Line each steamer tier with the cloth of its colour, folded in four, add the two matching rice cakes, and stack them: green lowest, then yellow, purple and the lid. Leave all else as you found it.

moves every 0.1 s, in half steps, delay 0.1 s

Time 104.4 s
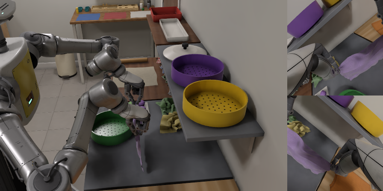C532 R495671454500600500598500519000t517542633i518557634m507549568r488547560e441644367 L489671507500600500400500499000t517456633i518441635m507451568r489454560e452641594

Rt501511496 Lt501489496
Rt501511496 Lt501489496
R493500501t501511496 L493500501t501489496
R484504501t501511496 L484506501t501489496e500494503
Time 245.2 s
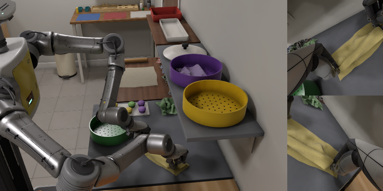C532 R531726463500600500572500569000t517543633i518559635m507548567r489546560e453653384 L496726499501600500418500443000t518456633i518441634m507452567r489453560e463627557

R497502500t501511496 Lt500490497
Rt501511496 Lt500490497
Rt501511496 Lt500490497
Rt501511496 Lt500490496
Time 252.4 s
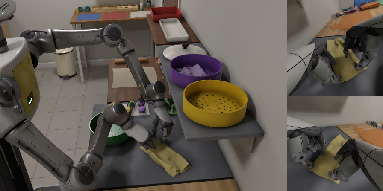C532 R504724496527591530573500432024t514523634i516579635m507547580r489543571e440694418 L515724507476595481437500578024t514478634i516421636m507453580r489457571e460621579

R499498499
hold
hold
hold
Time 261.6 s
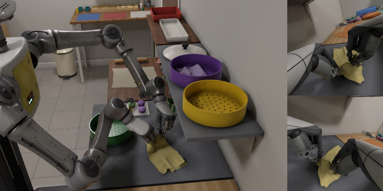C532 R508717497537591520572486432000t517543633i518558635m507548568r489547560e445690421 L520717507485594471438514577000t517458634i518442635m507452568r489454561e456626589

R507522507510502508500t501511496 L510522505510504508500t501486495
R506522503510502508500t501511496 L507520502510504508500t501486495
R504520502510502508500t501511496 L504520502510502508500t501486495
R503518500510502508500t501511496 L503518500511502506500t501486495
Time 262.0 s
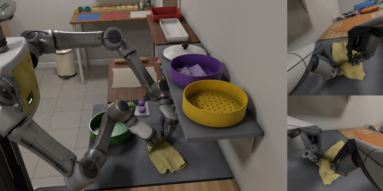C532 R510722498532591526571495430000t517543633i518558635m507548568r489547560e443692423 L522723509478595477440505580000t517458634i518442635m507452568r489454561e459625580

R500510500505502506500t501511496 L500510500507502505500t501486495
Rt501511496 Lt501486495
Rt501511496 Lt501486495
Rt501511496 L497498500501500499500t501486495
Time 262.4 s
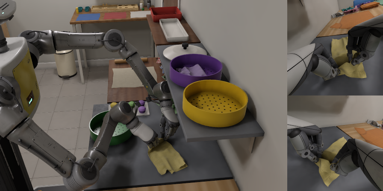C532 R510725498529592529570500429000t517543633i518558635m507548568r489547560e442693423 L522725509475595481440500580000t517458634i518442635m507452568r489454561e461626574

Rt501511496 Lt501486495
Rt501511496 L497498500t501486495
Rt501511496 Lt501486495
Rt501511496 Lt501486495
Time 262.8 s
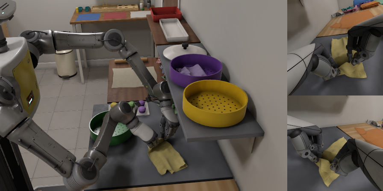C532 R510725498529591528570500429000t517543633i518558635m507548568r489547560e442693423 L522725509476595482440500580000t517458634i518442635m507452568r489454561e461625574

R497500500t501511496 L497500500t501486495
R497506500t501511496 L497506500t501486495
R499510499t501511496 L497510500t501486495
R500510500t501511496e504498499 L497510500t501486495
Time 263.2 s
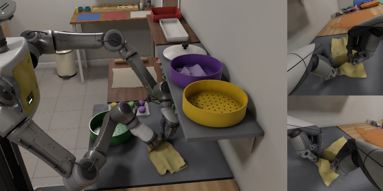C532 R510725498529591528570500429000t517543633i518558635m507548568r489547560e442694423 L522726509476595482440500580000t517458634i518442635m507452568r489454561e461626574

R499506501t500509497i501491497m500500501 L497506500t501488496i502512496m500500501
R496502504t499502499i500499499m500499505r500498504 L494504503t500497498i501503498m500502503r500501504
Rt499496501i499504501m499499510r500497507 L494504505t500502500i500498500m500501507r500501506
R496498504t498490501i498511501m499500507r500498506 L493504507t499508500i499492500m500501510r500504508
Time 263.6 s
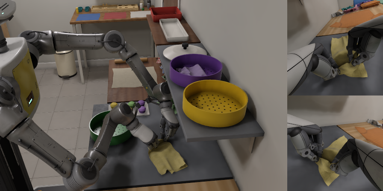C532 R510727499529591529570500429000t517543633i518559634m507547571r489545562e442694423 L522726509476595482440500580000t517458634i518441635m507453570r489455563e461627574

R494498505t499493501i499507501m500500504r500499506 Lt499505501i499495501r500502507
R494498505t499491501i499508501m500500502r500500505 L493502504t498509501i498492500m500500505r500501505
R494500505t500496500i500502500m500500502 L493502507t499508501
R496500504t499493500i500505500m500500502 L493502507t498512501i499491500
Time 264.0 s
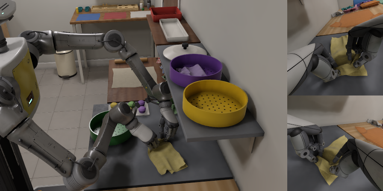C532 R509727500529591528570500429006t516535634i517567636m507547577r489544570e442694424 L522727510476595482440500580001t517462633i517435635m507453579r489457571e460627575

R496500504i499503500m500500502 L494502505t498509501i499496500
R496500504t498491501i499507500 L494502505t498511501i500496500
R496500504t498489501i499508500 L493502504t498513501i500495500
R497500503t498486500i500511500 Lt497517500i500492500
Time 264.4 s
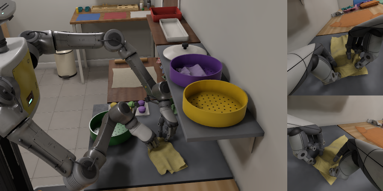C532 R508727501529591529570500429013t515530634i516572635m507547580r489544571e442694424 L521726511476595482440500580013t515470634i516429635m507453580r489457571e460626576

Rt498487500i500507500 Lt498516500
Rt498489500i500502500
Rt499493500
Lt500499500i500501500
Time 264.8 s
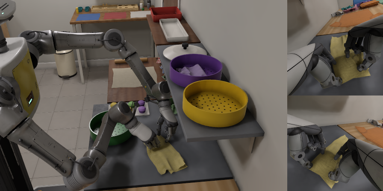C532 R508727501529591529570500429026t514520634i516578635m507547580r489544571e441694425 L521726511475595482440500580030t513484634i516421635m507453580r489457571e460626576

Rt500499500i500499500 Lt501489499i501507499m500500499r500500498
Rt500507500i500494499m500500499r500500499 Lt501483498i501512498m500500496r500500497
Rt501514499i501489498m500500496r500500497 Lt501482498i501513498r500500497
Rt501516498i501487497 Lt501487498i501510498m500500496r500500497
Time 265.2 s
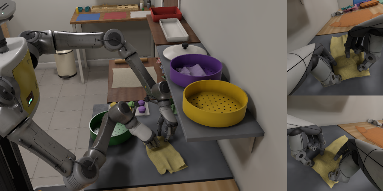C532 R508727501528591529570500429023t514521634i517575635m507547579r489544571e441694425 L521727511475595482440500580015t515472633i517430634m507453577r489457569e460626576

Rt501511498i501492498r500500497 Lt499495500i500503500r500500497
R499494499t499504499i500499500 L497494500t499501501i500499501r500500498
R500484500t499497501i500505502m500500502r500500501 L497486500t498504502i499495502m500500502r500500501
R501478499t498490502i499512502m500499503r500500503 L497480500t498510502i499489502m500501504r500500505
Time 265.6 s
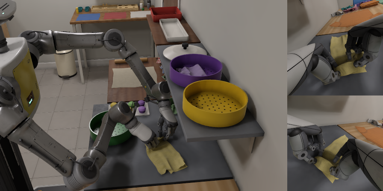C532 R508726501529592529570500429006t516534632i518566633m507547576r489544568e441694425 L521726511475595482440500580006t516466632i517434634m507453574r489457566e460626577

R500478500t498487502i499514502m500499504r500500504 L497478500t498513501i499486501
R499480496497494500500m500500502 L496482501501492499500m499500502
R498480491493482501500m500501502 L491486502502480496500m499499502
R497480484489476502500e519474464 L487486506502472493500
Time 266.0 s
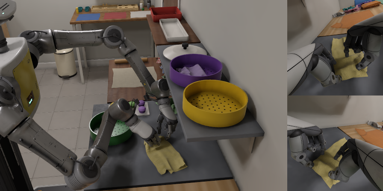C532 R509722500528592528573499431025t514522634i517580635m507547580r489544571e443693424 L520723511477596481437500578025t514478634i516420635m507454578r489457571e460623578

R494480476489474502500 L485486511503468492500m500499502
R493480468489474502500 L484488512505468493500
R493480463489474502500 L481490512505470493500
R495482459489474502500 L481490512503470492500
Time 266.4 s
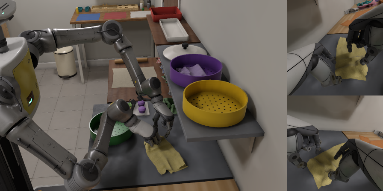C532 R507718495521595525584495446027t514521634i517581636m507547581r489544572e445688416 L518720513486597480421502562027t514480634i516419635m507453580r489457571e456620589

R495484459489474502500 L478490512503470492500
R496488460487474504500e507464445 L478490509503470492500
R499490460487474504500t500501500i500499500 L480492505505470493500e491512517
R501492462490474504500 L482492500506470495500t500498500i500502500
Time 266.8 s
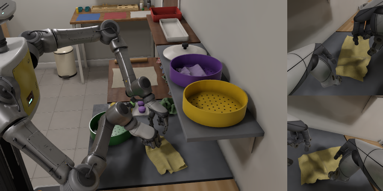C532 R507716486515597519593493464027t514521634i517581636m507547581r489544572e446682404 L515719516497598480410506543027t514480634i516419635m507453580r489457571e452623598

R503492465491474502500 L483492499507470499500t500493499i500507499m500500498r500500499
R503494465491474502500 L482492498507470502500t500499500i500501500m500500499r500500501
R505494466491474502500 L483492496507472502500t500495500i500504500r500500499
R503496468491474502500t500501500i499499500 L482492495508472503500t500502501i500498501m500500501r500500501
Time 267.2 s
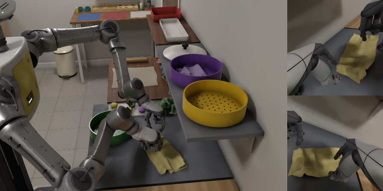C532 R507715479510598515598493483026t514521634i517580636m507547581r489544572e446675393 L512717516501599484403505522022t514476633i517423635m507453579r489457571e452623598

R503494468493474501500 L482492495508472503500e517484468
R503496465493476504500t500503500i500498500 L483492493508472503500t500502500e519482464
R503496465493476504500t500501500i500499500 L482494492508472503500i500501500e517488463
R505494466491474502500t500503500i500497500m500500499 L482492492508472503500t500499500e516492464
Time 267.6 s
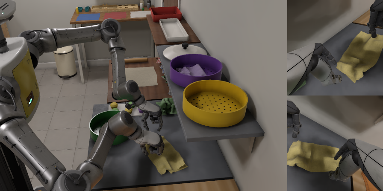C532 R508714471505599510600495501024t514523634i516579636m507547581r489544572e445669384 L508716515502599490400502502023t514477634i517421636m507453580r489457572e455620593

R505496466493474501500t500501500i500499500 L479494492508472503500t500500501e516494464
R505496466493474501500i500499500e495480483 L481492491507472502500t500499500e515494457
R505496466491476502500i500499500m500500501e499458472 L481494488507472502500
R505498466493476504500e501452472 L481496488508470503500t500499500i499501500
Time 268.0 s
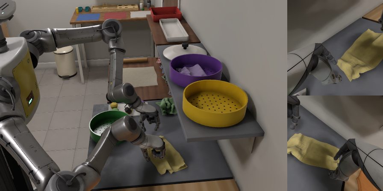C532 R509714464502600505598497521022t514524634i516578636m507547580r489544572e443662377 L505715513502600495402501482022t514476634i517422636m507453580r489457572e458618586

R509496465491474502500 L481494485508472503500t500499500
R504498475494480503500 L484496488507480502500i500501500
R501496489 L490496495504490502500
hold
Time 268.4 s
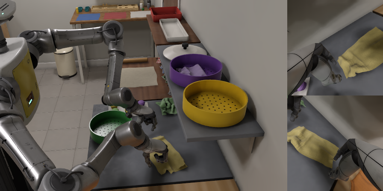C532 R511714457500600500594500535021t514524634i516577636m507547581r489544572e442653372 L501715511500600500406500465021t514475634i516423636m507453580r489457572e460618577

L500498503
hold
hold
hold
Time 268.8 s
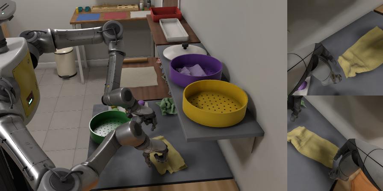C532 R511714457500600500594500535021t514524634i516577636m507547581r489544572e442653371 L501714511500600500406500465021t514475634i517423636m507453580r489457572e460618576

L500498500
hold
hold
R499498501500498500500 L499500501
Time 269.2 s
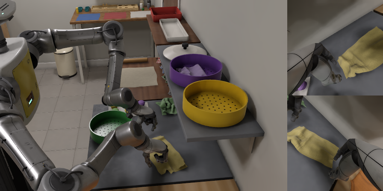C532 R511714457500600500594500535021t514524634i516577636m507547581r489544572e442653371 L502714510500600500406500465021t514475634i517423636m507453580r489457572e460618576

R504502504499488499500 L499502496
R511504506499476499500 L499506490
R514504506500470500500 L498506486
R514504506500470500500 L498506486
